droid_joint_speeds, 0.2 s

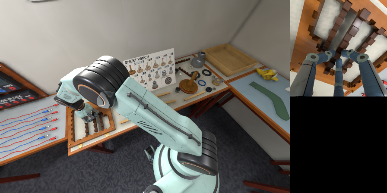R joints -40 45 81 -7 50 -41, 431 374 55, -2 -2 -100, 9 100 -2, 16, tips 0 -17 147, 13 8 147, -13 8 147. Torso joints 276. Base. Camera 34 176 693, 48 -27 -83, -48 -88 0

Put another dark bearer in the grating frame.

[0.00, 0.02, -0.02, 0.00, 0.00, 0.00, 0.99, 0.000, 0.000, 0.000, 0.000, 0.000, 0.000, 0.000, 0.000, 0.000, 0.000, 0.000, 0.000, 0.00]
